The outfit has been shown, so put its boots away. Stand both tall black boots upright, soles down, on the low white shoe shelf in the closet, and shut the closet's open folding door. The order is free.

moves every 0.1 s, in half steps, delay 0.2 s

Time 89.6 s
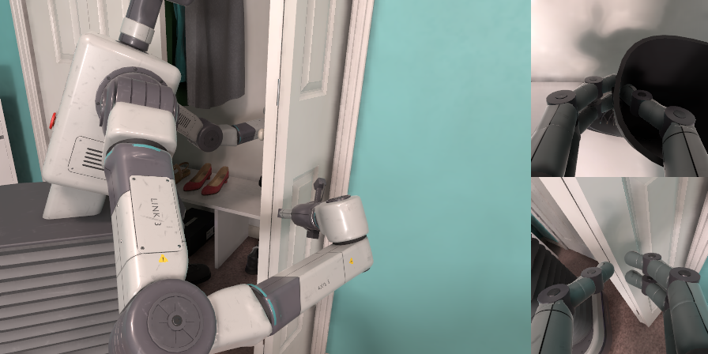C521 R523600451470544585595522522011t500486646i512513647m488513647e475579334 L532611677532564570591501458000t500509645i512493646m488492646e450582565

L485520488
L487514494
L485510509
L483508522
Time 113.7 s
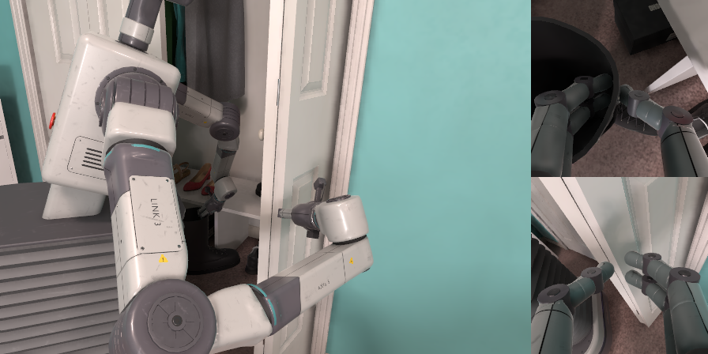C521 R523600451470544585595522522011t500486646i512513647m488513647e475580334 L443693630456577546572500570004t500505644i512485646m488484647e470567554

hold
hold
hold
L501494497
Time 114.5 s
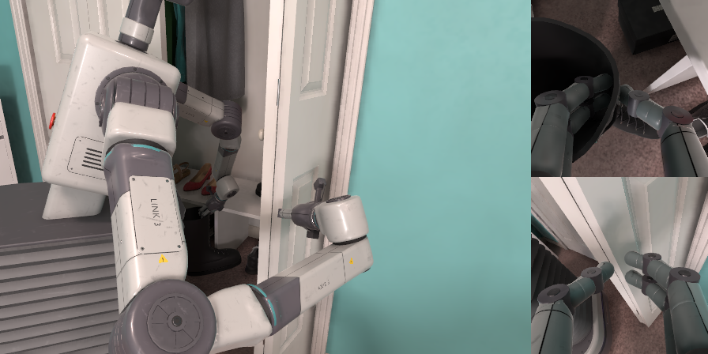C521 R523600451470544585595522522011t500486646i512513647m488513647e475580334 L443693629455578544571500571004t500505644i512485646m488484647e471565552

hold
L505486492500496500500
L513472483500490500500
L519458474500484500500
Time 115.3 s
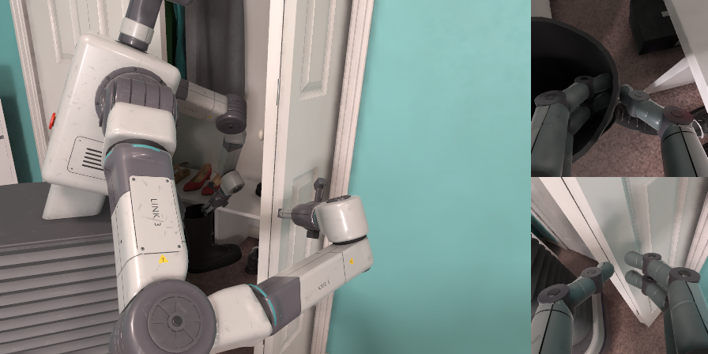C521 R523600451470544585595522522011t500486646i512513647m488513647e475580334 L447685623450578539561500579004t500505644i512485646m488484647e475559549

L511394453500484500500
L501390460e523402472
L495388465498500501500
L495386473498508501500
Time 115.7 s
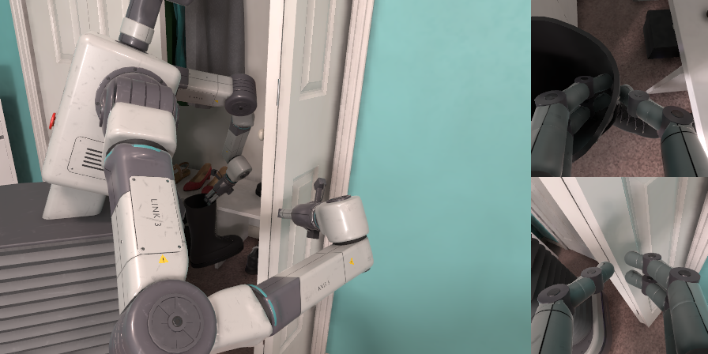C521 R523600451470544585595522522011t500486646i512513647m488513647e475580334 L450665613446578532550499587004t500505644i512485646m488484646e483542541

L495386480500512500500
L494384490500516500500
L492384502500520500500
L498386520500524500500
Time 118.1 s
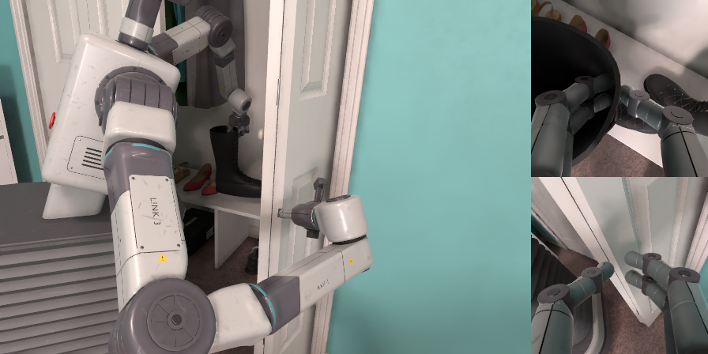C521 R523600451470544585595522522011t500486646i512513647m488513647e475580334 L474610671493578562599501510004t500506644i512485646m488485646e457494571

L497492495500500500500
hold
L499492498
L499502498
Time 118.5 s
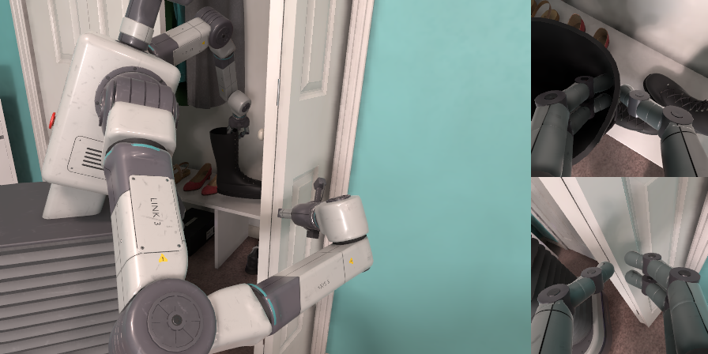C521 R523600451470544585595522522011t500486646i512513647m488513647e475580334 L474610671494578563600500509004t500506644i512485646m488485646e457494572

L496520498
L494532499
L494532499
L496524498
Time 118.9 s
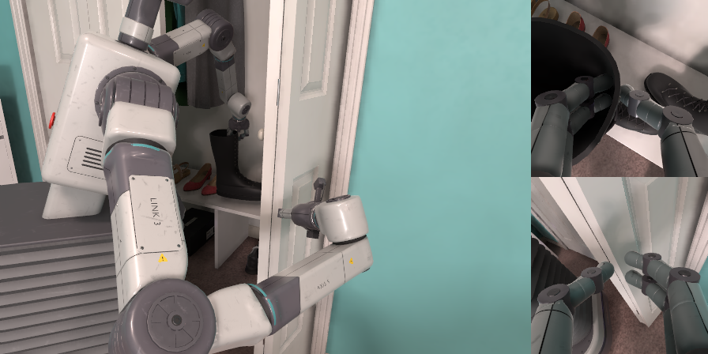C521 R523600451470544585595522522011t500486646i512513647m488513647e475579334 L474614671494578563600500509004t500506644i512485646m488485646e457496573

L496516498
L504510502
L519506512
L527508517
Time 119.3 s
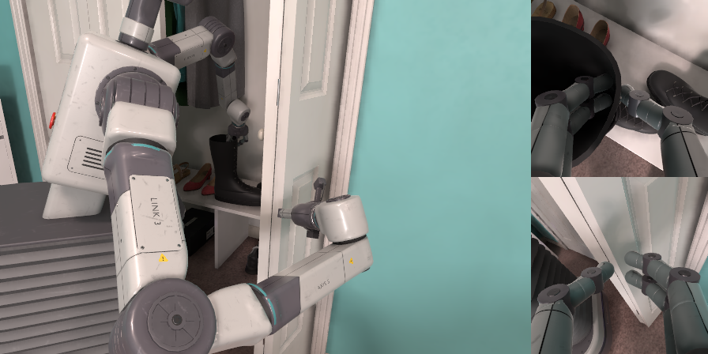C521 R523600451470544585595522522011t500486646i512513647m488513647e475580334 L474620671494578563600500509004t500506644i512486646m488485646e459501574

L529508520
L523508514
hold
L505506497
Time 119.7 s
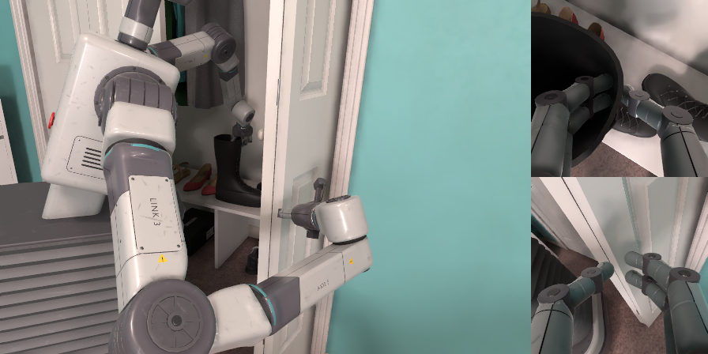C521 R523600451470544585595522522011t500486646i512513647m488513647e475579334 L479621675493577563600501510004t500506644i512486646m488484646e460506576

hold
L509504495
L509506495t500490495i500510496m500512495
R498496501 L504506495t500501500i500501500m500501500
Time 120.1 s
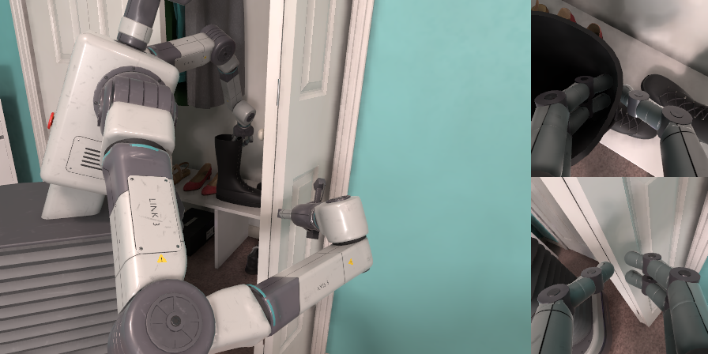C521 R523600451470544585595522522011t500486646i512513647m488513647e475580334 L479621676493578563600501509004t500505644i512485646m488483646e459508576

Li500499500m500499500
L504504495t500502500i500499500
L504498495t500502500m500500499
L503496493t500503500i500499499m500500499
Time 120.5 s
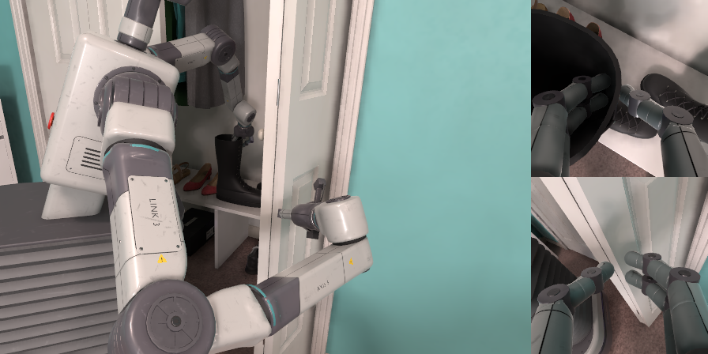C521 R523600451470544585595522522011t500486646i512513647m488513647e475580334 L480622676494578563600501509008t500506644i512482646m488480646e460508576

L503490493t500514501i500493500m500493500
L502482492t500520501i500485500m500486500
L502466487t500523501i500478499m500479500
L501448478t500521500i500479499m500477499
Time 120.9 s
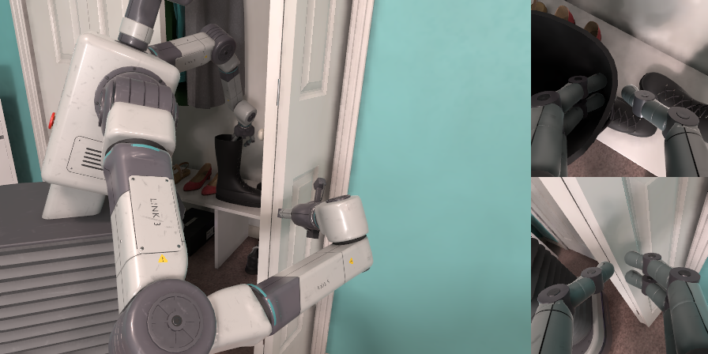C521 R523600451470544585595522522011t500486646i512513647m488513647e475580334 L480621675494578562600501509021t500514645i512477646m488475646e460507576

R498498497 L501430464t500514500i500490500m500489500
L503420447i500499500m500499500
L493438427501500502500i500504501m500506501
L478474408505502504500m500506500
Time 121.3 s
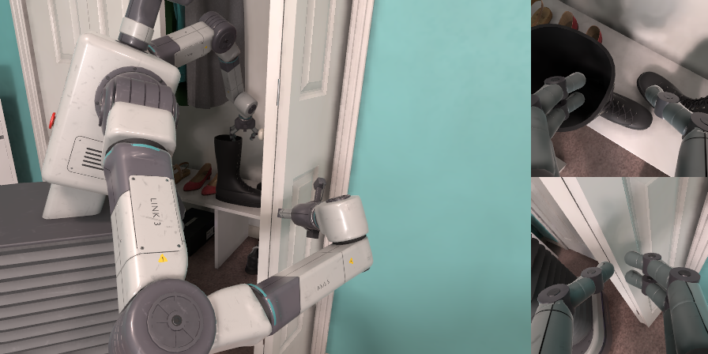C521 R523600451470544585595522522011t500486646i512513647m488513647e475580334 L481610669494578563600500509065t500538645i512457646m488454646e460498571

L465518404506502506500m500505500
L455552415507502507500
L449580433507502507500
R498496501 L451592455507504507500
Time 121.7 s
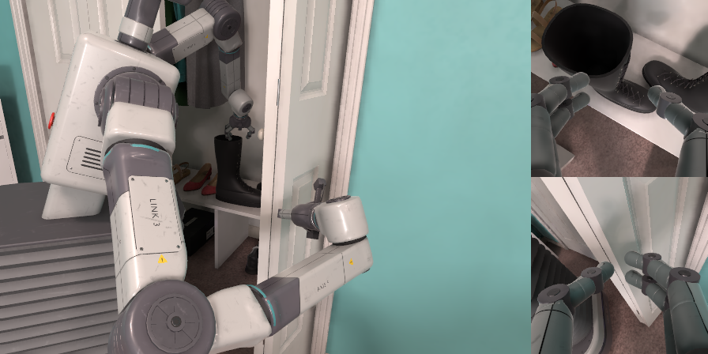C521 R523600451470544585595522522011t500486646i512513647m488513647e475580334 L475607651493575566600502508061t500539645i512461647m488461646e464488556

L455604469507506507500
L462606476508506505500
L469608477508508505500
L475610475507512503500
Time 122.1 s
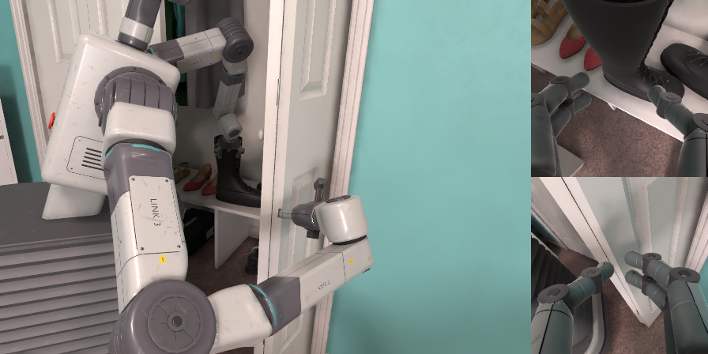C521 R523600451470544585595522522011t500486646i512513647m488513647e475580334 L465627643491571570600507505061t500539645i512461647m488462646e476503550

L483610473507514500500e518624484
L487608468506514499500e510620478
L495604461505516497500e503616470
L502600457504518495500
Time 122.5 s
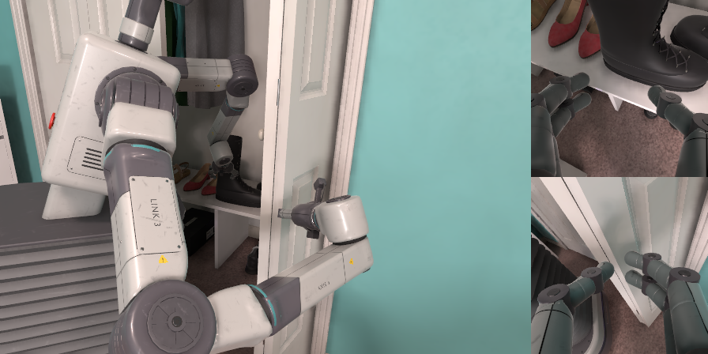C521 R523600451470544585595522522011t500486646i512513647m488513647e475580334 L461651638496567574600509497061t500539645i512461647m488462646e482528546

L508598453503518493500
L514596447502520492500
L519594439501522490500e480588468
L520588436498522489500
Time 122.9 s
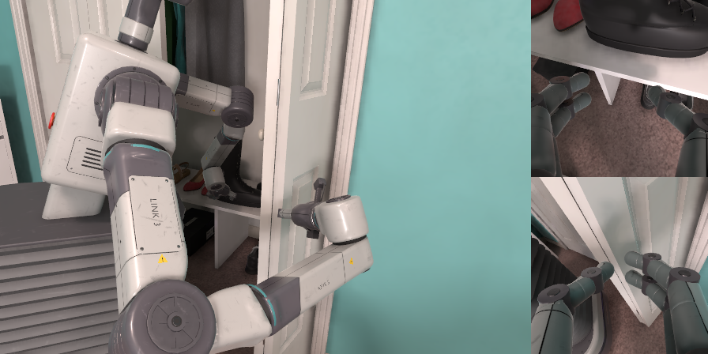C521 R523600451470544585595522522011t500486646i512513647m488513647e475579334 L462673628508565575599505485061t500539645i512461647m488462646e481551539

L522588433497524488500
L522584433497524488500
L519582427494524487500e463568483
L515578425493524485500e460562489
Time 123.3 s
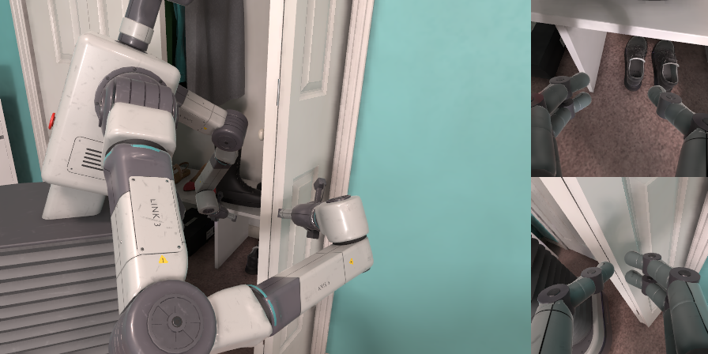C521 R523600451470544585595522522011t500486646i512513647m488513647e475580334 L466692614526565572595497469061t500539645i512461647m488462646e476569533

L508576422491526485500e456562489
L500574416488528484500e452564487
L490564415488526484500e450558488
L474560408485526483500e445558487
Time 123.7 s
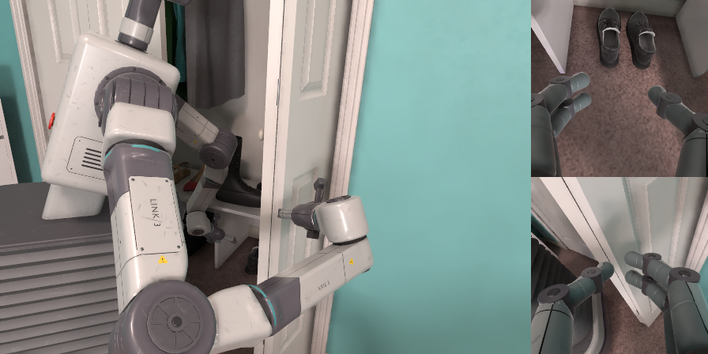C521 R523600451470544585595522522011t500486646i512513647m488513647e475580334 L469709598544566561587486453061t500539645i512461647m488462646e468583529

L461548409483524484500e448550487
L444538412482522485500e448546487
L433526417482520485500e450540488
L420516420481518488500e449538489
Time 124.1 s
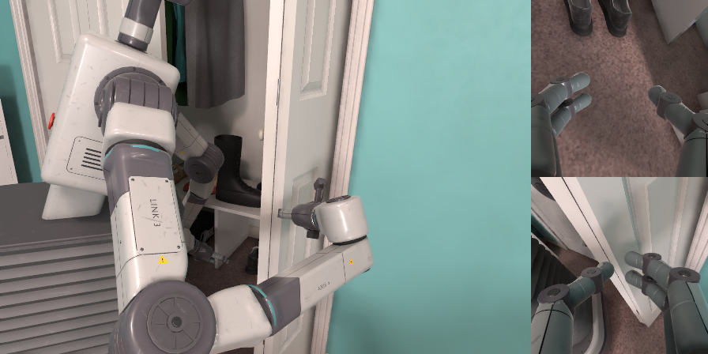C521 R523600451470544585595522522011t500486646i512513647m488513647e475580334 L462721578560566545575471441061t500539645i512461647m488462646e457594526

L413506427482516490500e453532489
L409496436482512490500e454528491
L403492442483510492500e454528493
L411486451486508492500e457524491
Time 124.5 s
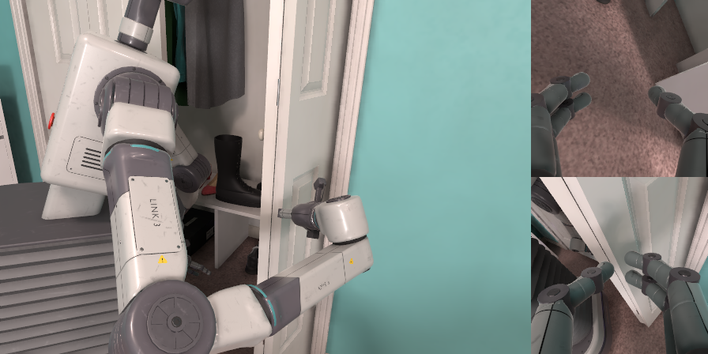C521 R523600451470544585595522522011t500486646i512513647m488513647e475580334 L445724562570566528565458437061t500539645i512461647m488462646e447602524

L420486458487506494500e458522474
L430486466491504496500e462518472
L449488475493504497500e472512485
L463492485496502498500e480510498
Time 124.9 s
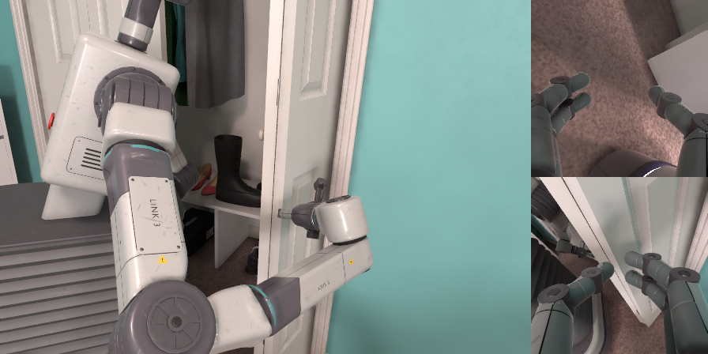C521 R523600451470544585595522522011t500486646i512513647m488513647e475580334 L427722553574565517560448439061t500539645i512461647m488462646e437607521

L476496491496502498500
hold
hold
L500498500
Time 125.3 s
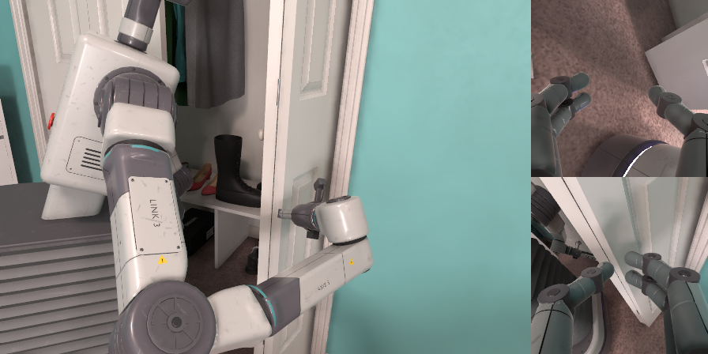C521 R523600451470544585595522522011t500486646i512513647m488513647e475580334 L419721550575565514558446439061t500539645i512461647m488462646e433610520

L500498500
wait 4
R501498506498494497500
R506496510498488492500
R517490513497484488500
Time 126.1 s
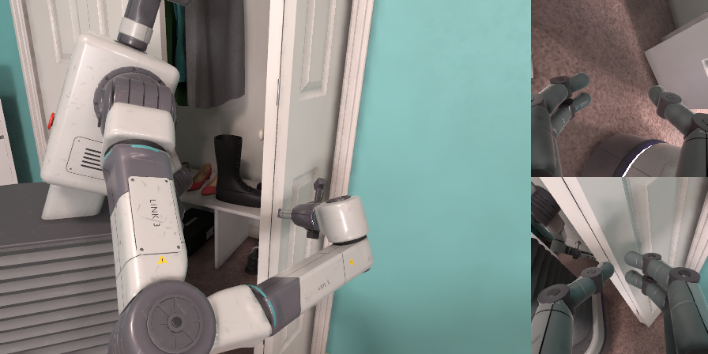C521 R523600451470544585595522522011t500486646i512513647m488513647e475580334 L420721550575565514558446439061t500539645i512461647m488462646e432610520

R527484514496484486500
R540476515495484484500
R548470517496484482500
R552464520496484482500
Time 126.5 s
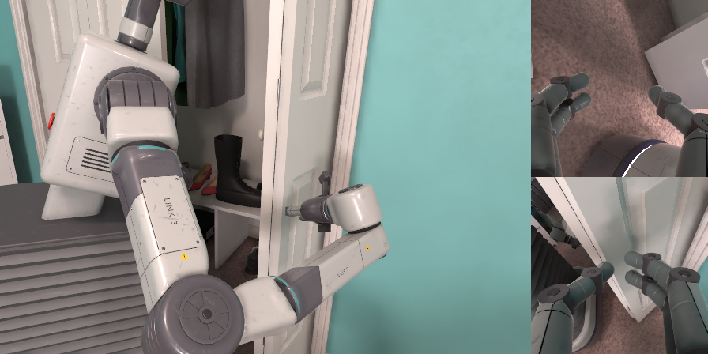C521 R528598453465549580593515532011t500486646i512513647m488513647e483580338 L420721550575565514558446439061t500539645i512461647m488462646e432610520

R543462525496484482500
R513460541494484483500
R478464556495486484500
R449478555496492490500
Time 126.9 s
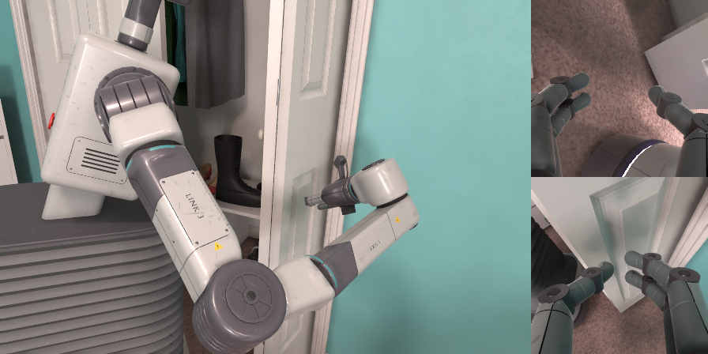C521 R538591458462557573590504543011t500486646i512513647m488513647e496580347 L420721550575565514558446439061t500539645i512461647m488462646e432610520

R435490547500498496500 L498498501
R428496539502502499500
R430496538500506500500
R427496545500506500500t500495502
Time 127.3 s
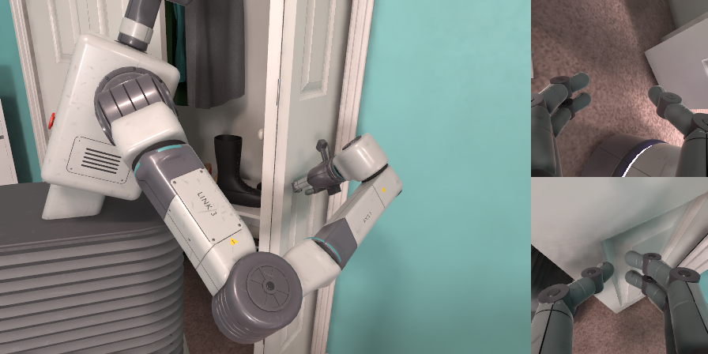C521 R528588469462560570588500548010t500487645i512513647m488513647e502581353 L419721550575565514558446439061t500539645i512461647m488462646e432610520

R423496554501506502500t500491504
R426496559503508501500t500490504 L498500501
R433496560502508499500t500492503 L500500500
R442496559500510500500t500494502
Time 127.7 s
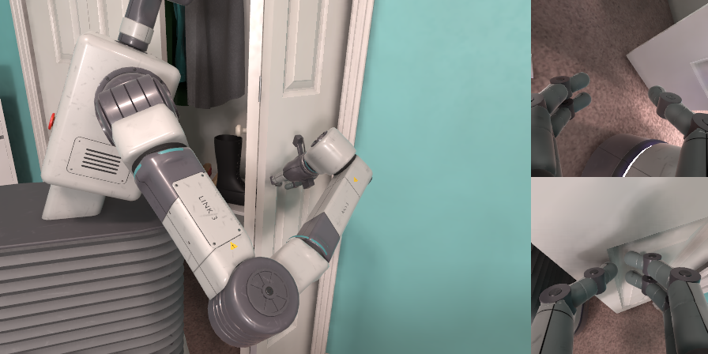C521 R516588478465561572590500543008t500488645i512513646m488513647e500584354 L419721550575565514558446439061t500539645i512461647m488462646e432610520

R448498560500510500500t500501500 L500498500
R452498563501512502500t500503499
R455498568500512500500
R457498571500514500500t500502499
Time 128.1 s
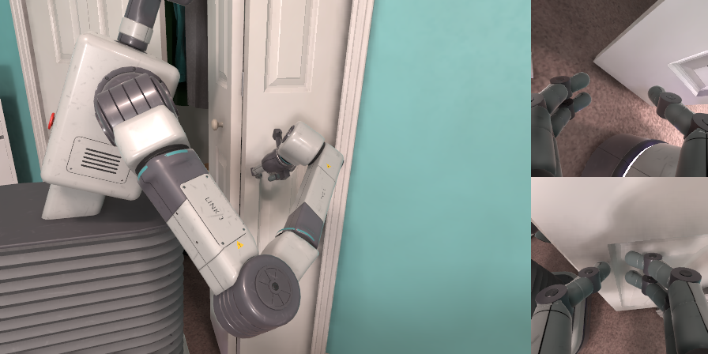C521 R505588491471561574593500536014t500483647i512514647m488513647e502588362 L419721550575565514558446439061t500539645i512461647m488462646e432610520

R461496573502514499500e502526572
R467496576502516499500i500499500e500526577 L500498500
R473496578500518500500e501520579
R479498576500518500500i500499500e500516577
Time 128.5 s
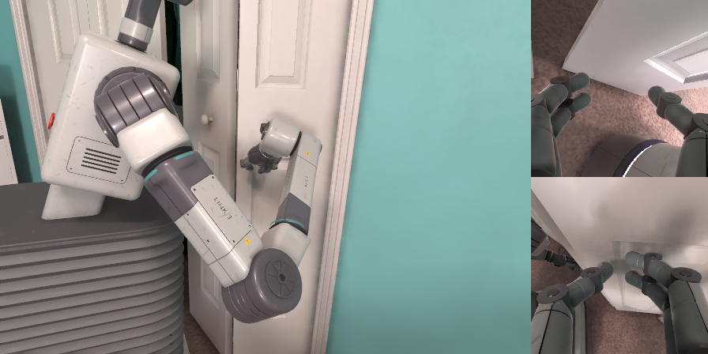C521 R498588506479560577596500526011t500485646i512514647m488513647e504592374 L419721550575565514558446439061t500539645i512461647m488462646e432610520

R484498573500518500500e497514575
R490498567500516500500
R494498560500516500500
R499498548500514500500i500502502
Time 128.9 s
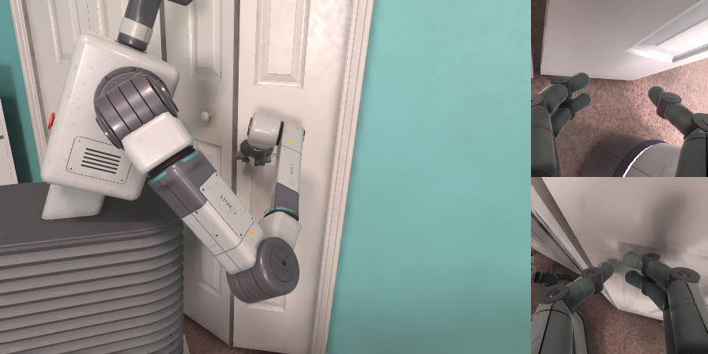C521 R495588521489560579599500514010t500485646i512511646m488513647e505596390 L419721550575565514558446439061t500539645i512461647m488462646e432610520

R500500538500512500500i500503502
R501500528500508500500
R500500519500506500500i500504502
R501498509i500504501
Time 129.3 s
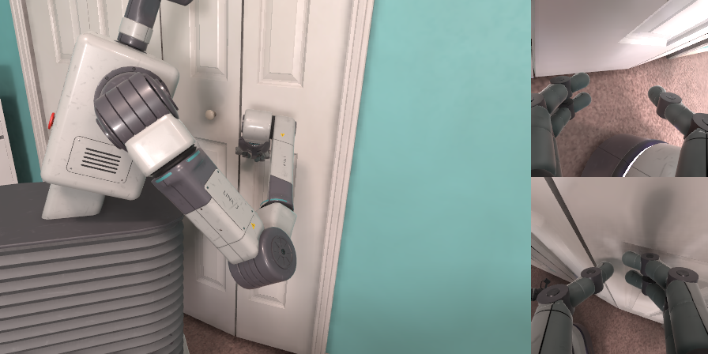C521 R496588531496560580600500505010t500485646i512511646m488513647e504597401 L419721550575565514558446439061t500539645i512461647m488462646e432610520

Ri500504501
Ri500502500
R499498498i500499499
hold
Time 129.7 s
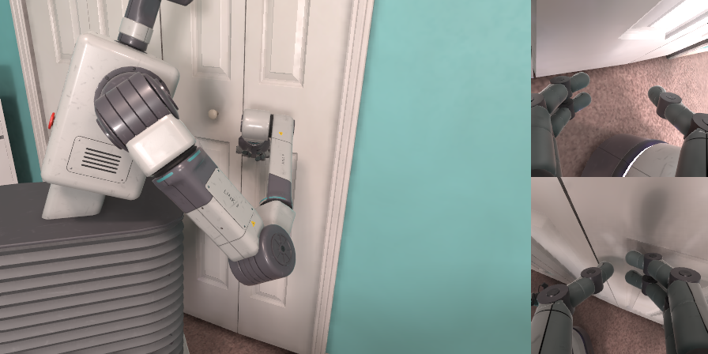C521 R496588533497560580600501503012t500485646i512515647m488513647e504597403 L419721550575565514558446439061t500539645i512461647m488462646e432610520

hold
R500498496
hold
hold
hold
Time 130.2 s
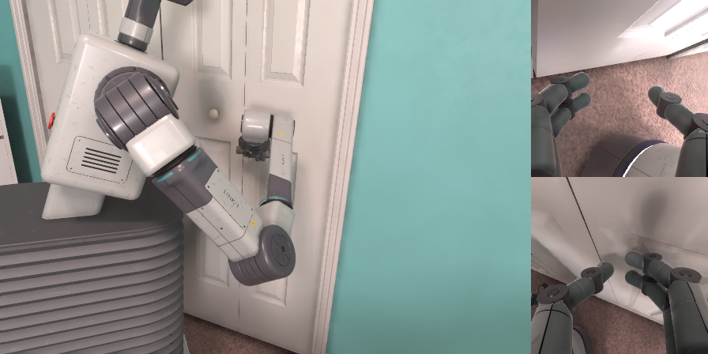C521 R496588532497560580600500503011t500485646i512514647m488513647e504597403 L419721550575565514558446439061t500539645i512461647m488462646e432610520

R500498500
R502498503
R501496506
R501496506
R501498506
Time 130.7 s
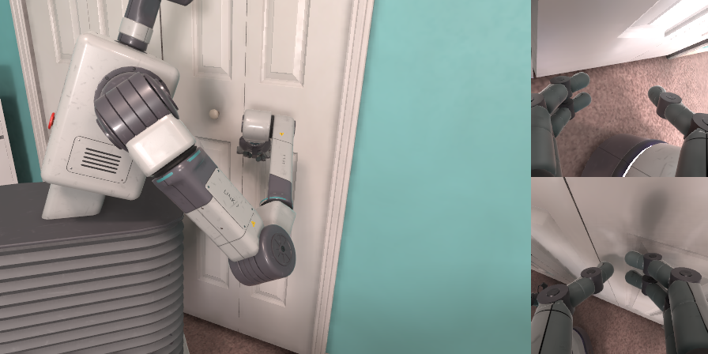C521 R497588533497560580600501503011t500485646i512514647m488513647e504597403 L419721550575565514558446439061t500539645i512461647m488462646e432610520

R501498506
R501496506
R501496506
R501496506
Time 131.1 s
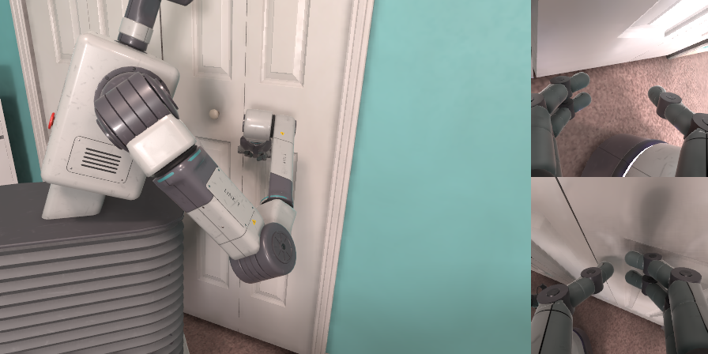C521 R497588534497560580600501503011t500485646i512514646m488513647e504596404 L419721550575565514558446439061t500539645i512461647m488462646e432610520

R501496509
R499498498
R496496498i500504503
Ri500504502
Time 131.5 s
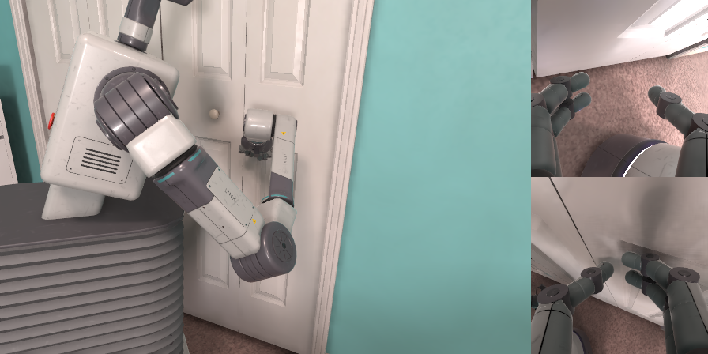C521 R498588535498560580600501503009t500485646i512510645m488513647e505596405 L420721550575565514558446439061t500539645i512461647m488462646e432610520

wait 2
R498496501i500503501
Ri500504501
R496496490t500494500i500511501m500506500
R492496472t500489500i500518501m500512500
R489496448t500484500i500520500m500516500
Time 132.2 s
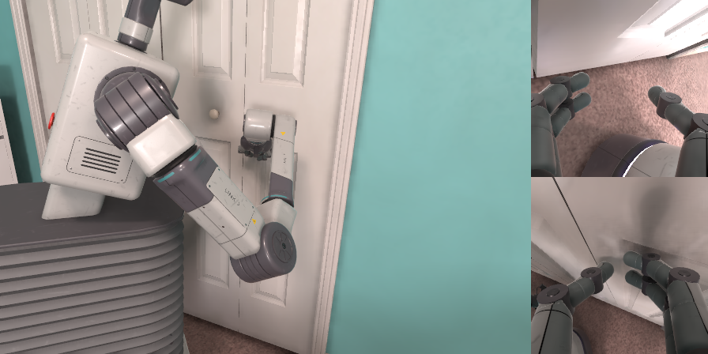C521 R497588535497560580600501503011t500485646i512512646m488513647e505596405 L419721550575565514558446439061t500539645i512461647m488462646e432610520

R486498431t500484500i500515500m500517500
R483498423i500508500
R482498422i500503500
R485498429e489500432
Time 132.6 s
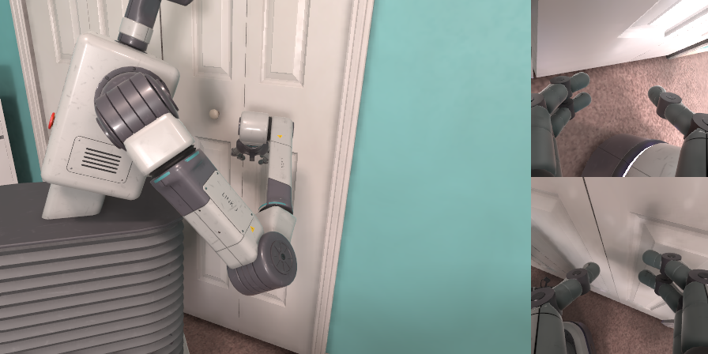C521 R495588523498560580600500503047t500468646i512533647m488530647e504597396 L420721550575565514558446439061t500539645i512461647m488462646e432610520

R487498440
R491498454
R492498467
R496498482
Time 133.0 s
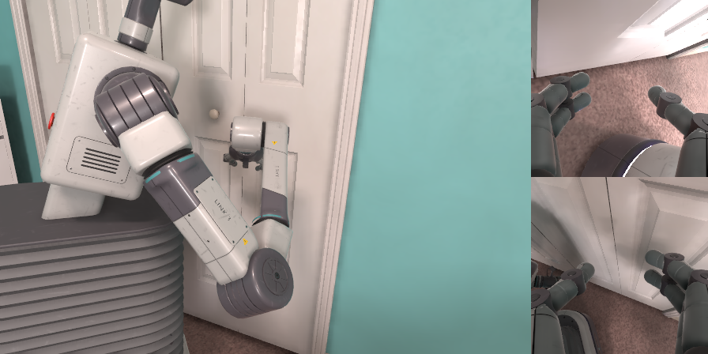C521 R491588510498560580600500503053t500465646i512534647m488535647e501597381 L419721550575565514558446439061t500539645i512461647m488462646e432610520

R498496492
hold
hold
hold
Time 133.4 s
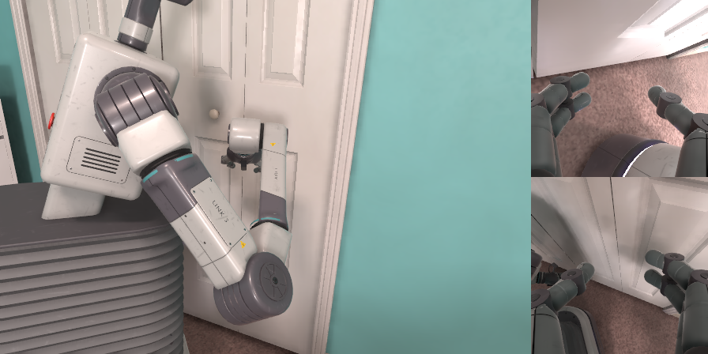C521 R490588506497560580600501503053t500465646i512534647m488535647e501596377 L419721550575565514558446439061t500539645i512461647m488462646e432610520

hold
hold
hold
hold
